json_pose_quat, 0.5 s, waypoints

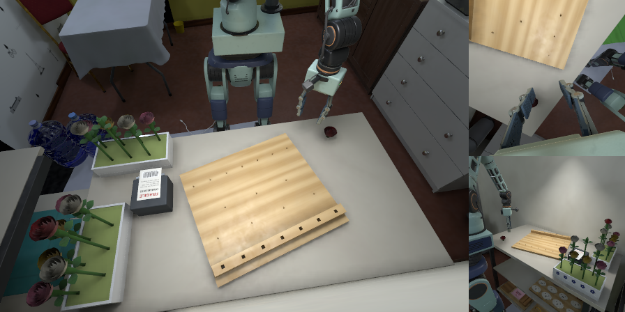R 376 235 939, 2 -2 -100, -58 -82 1, 62. Base. Camera 904 -18 1524, -53 -3 -85, 2 100 -5
{"arm": {"position": [0.376, 0.235, 0.939], "rotation": [0.007, 0.953, -0.303, 0.010], "gripper": 0.062}, "base": [0.000, 0.000, 0.000]}

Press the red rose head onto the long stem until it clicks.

{"arm": {"position": [0.361, 0.346, 0.877], "rotation": [-0.002, 0.958, -0.287, 0.002]}}
